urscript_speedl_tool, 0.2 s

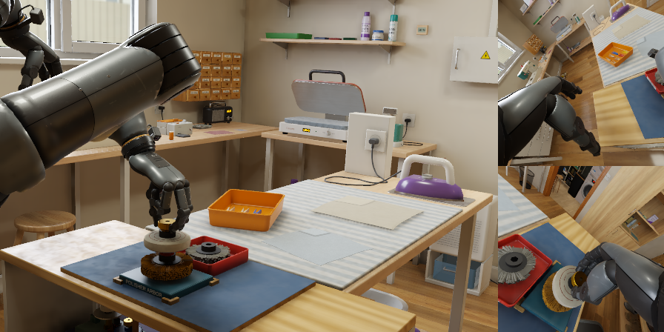R -140 316 1023, 0 100 -1, 84 -1 -54, 28, tips 16 23 124, 25 68 125, 6 68 125, -13 42 57. L -420 99 1146, 0 100 0, -30 0 -95, 96, tips 17 13 122, 29 -106 123, 6 -107 125, -18 -107 121. Camera 1291, 1 19 98, 100 -4 0

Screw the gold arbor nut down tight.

speedl(in_tool([-0.001, -0.001, -0.002, -0.01, -0.01, 0.39]), a=5) # right
rq_move(177) # right
set_thumb([-0.008, -0.042, 0.005]) # right
set_index([0.000, 0.019, 0.003]) # right
set_middle([0.000, 0.022, 0.005]) # right
set_ring([0.000, 0.000, 0.000]) # right
speedl(in_tool([0.002, 0.000, 0.000, 0.00, 0.00, 0.00]), a=5) # left
rq_move(0) # left
set_thumb([0.000, 0.000, 0.000]) # left
set_index([0.000, 0.000, 0.000]) # left
set_middle([0.000, 0.000, 0.000]) # left
set_ring([0.000, 0.000, 0.000]) # left
